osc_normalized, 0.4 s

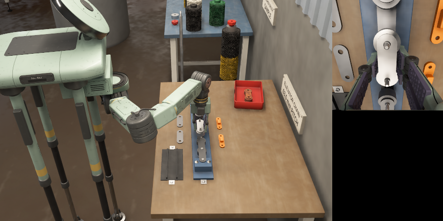R 591 -83 36, 0 0 -100, 99 -15 0, 30. Base. Camera 336 -1332 1069, 7 80 -59, 99 -12 -5

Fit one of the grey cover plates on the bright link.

[0.000, 0.000, -0.003, 0.000, 0.000, 0.000, 0.20, 0.000, 0.000, 0.000]
